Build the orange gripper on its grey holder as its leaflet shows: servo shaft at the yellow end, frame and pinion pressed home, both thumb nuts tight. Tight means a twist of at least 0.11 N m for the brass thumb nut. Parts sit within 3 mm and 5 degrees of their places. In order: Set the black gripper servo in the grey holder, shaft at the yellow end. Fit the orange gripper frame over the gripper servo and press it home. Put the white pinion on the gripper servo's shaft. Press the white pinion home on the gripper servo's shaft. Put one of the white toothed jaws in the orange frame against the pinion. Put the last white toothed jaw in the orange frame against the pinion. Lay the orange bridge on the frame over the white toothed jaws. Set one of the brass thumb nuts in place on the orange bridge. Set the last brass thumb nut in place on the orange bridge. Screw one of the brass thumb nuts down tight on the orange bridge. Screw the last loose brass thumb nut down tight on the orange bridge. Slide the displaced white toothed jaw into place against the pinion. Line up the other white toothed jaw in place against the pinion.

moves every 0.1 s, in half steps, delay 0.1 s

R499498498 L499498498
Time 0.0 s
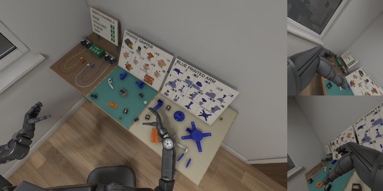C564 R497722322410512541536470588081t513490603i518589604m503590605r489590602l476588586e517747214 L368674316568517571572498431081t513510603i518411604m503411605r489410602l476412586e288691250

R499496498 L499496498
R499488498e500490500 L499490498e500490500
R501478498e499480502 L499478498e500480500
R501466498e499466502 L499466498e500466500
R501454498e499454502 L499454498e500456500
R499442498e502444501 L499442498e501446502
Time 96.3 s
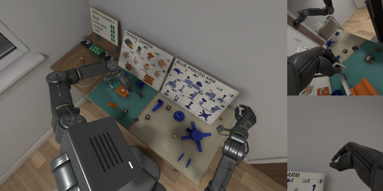C564 R602663312516554583568433530000t513531604i513547605m505537562r492533555l482533550e557698210 L465721369508600498424508564006t513470604i520452605m506452606r492465547l482465543e389657345

L482564513
L493550504
L498530499
L499514498
L499504498502500501500t501488496m499507496r500499500
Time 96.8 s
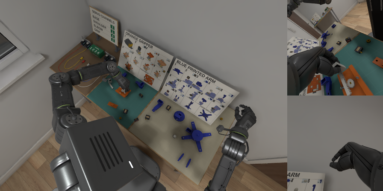C564 R603663312516554583568433530000t513531604i513547605m505537562r492533555l482533550e557698210 L459732374501600499420501560006t513470604i520452605m506452606r492465547l482465543e391660345

hold
hold
hold
hold
hold
hold
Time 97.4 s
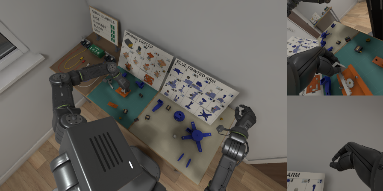C564 R602663312516554583568433530000t513531604i513547605m505537562r492533555l482533550e557698210 L459733374500600500420500560006t513470604i520452605m505453605r492464547l482465543e391661345

L501498496
hold
hold
L501498498
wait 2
L503506505498506499500
L505514510496512499500
L507522510494512500500t500488496m500506497
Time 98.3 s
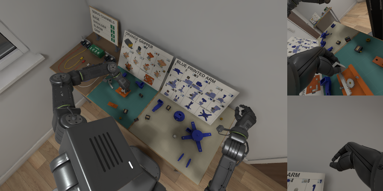C564 R602663312516554583568433530000t513531604i513547605m505537562r492533555l482533550e557698210 L459733374500600500421501562006t513470604i520452605m505453605r492464547l482465543e391661345

L507522506
L503516503
L500508500498502501500
hold
hold
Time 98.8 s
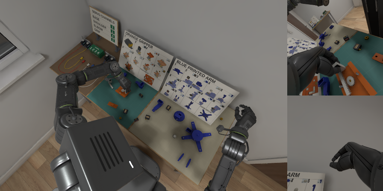C564 R602663312516554583568433530000t513531604i513547605m505537562r492533555l482533550e557698210 L460737375500600496424502565006t513470604i520452605m506452605r492464547l482465543e396664347

L501498498
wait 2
L499500498500498500500
L498502499500494500500
L498504499498494501500
L500506500497496503500
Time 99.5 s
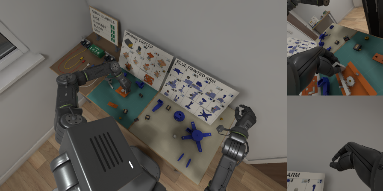C564 R602663312516554583568433530000t513531604i513547605m505537562r492533555l482533550e557698210 L460737375500600496424502565006t513470604i520452605m506452605r492464547l482465543e397665347

L502506501
L502506501500498500500
L500506500503500497500
L499506498508500494500
L497508495508500494500
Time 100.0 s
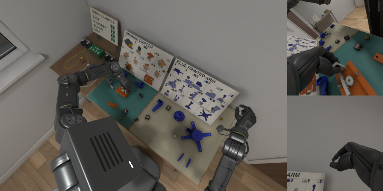C564 R603663312516554583568433530000t513531604i513547605m505537562r492533555l482533550e557698210 L461738376499600495422503563006t513470604i520452605m506452605r492464547l482465543e398666347

L495508494508500494500
L497506495
hold
hold
hold
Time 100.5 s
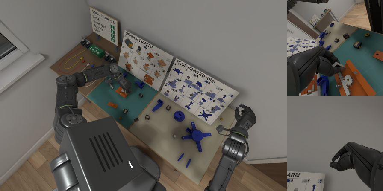C564 R602663312516554583568433530000t513531604i513547605m505537562r492533555l482533550e557698210 L460740376502600499422502563006t513470604i520452605m506452605r492464547l482465543e396666346

Lt501491497i499505498m499504498
Lt500497499i500502499m500502499
Lt500501500i500499500m500499500
Lt500501500i500498500
Lt500502500i500498500m500498500
Lt500502500i500497500m500497500
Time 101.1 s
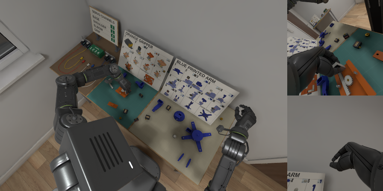C564 R602663312516554583568433530000t513531604i513547605m505537562r492533555l482533550e557698210 L460740376503600499422502563009t512472605i520450605m506451605r492464547l482465543e395666346

Lt500505500i500494500m500494500r500501501l500500501
Lt500506500i500493500m500492500r500500503
Lr500501504l500502504
Ll500501503
Lr500502504l501501505
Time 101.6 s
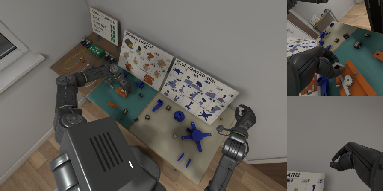C564 R602663312516554583568433530000t513531604i513547605m505537562r492533555l482533550e557698210 L460740376503600499422502563023t512478604i520443605m506443605r492465550l482466545e395666346

Lr500501504
Lr500501503l501501502
Ll500500501
Lr500500501l500500501
Ll500500501
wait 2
L499480498
L500462500500498500500
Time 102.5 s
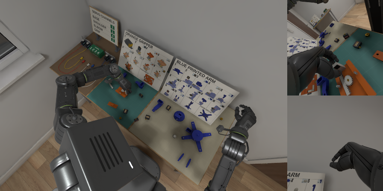C564 R602663312516554583568433530000t513531604i513547605m505537562r492533555l482533550e557698210 L460740376503600499422502563024t512479604i520443605m506442605r492466555l482467550e395666346

L503442505502488499500e478466504
L507434512507476498500
L512444522512458495500
L516460530515444492500
L519478535517434490500
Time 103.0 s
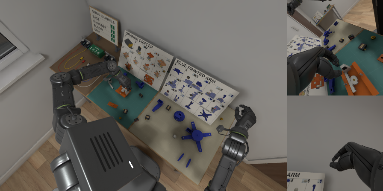C564 R602663312516554583568433530000t513531604i513547605m505537562r492533555l482533550e557698210 L461731378503600503416501554024t512479604i520442605m506442605r492466555l482467550e391660346

L520488537520430487500
L522492540521430485500
L522492540520430483500
L520492537519430478500
L523492536519430476500
